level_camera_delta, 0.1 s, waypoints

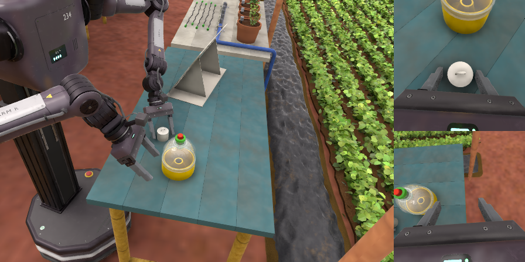R -71 598 527, 60 79 -6, -10 0 -99, 80. L -64 779 857, 26 79 -55, -90 0 -43, 70. Base. Camera 802, 6 66 75, 100 -10 0

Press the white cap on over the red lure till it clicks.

R500500500500499500500 L500500500500500500473 B499500500
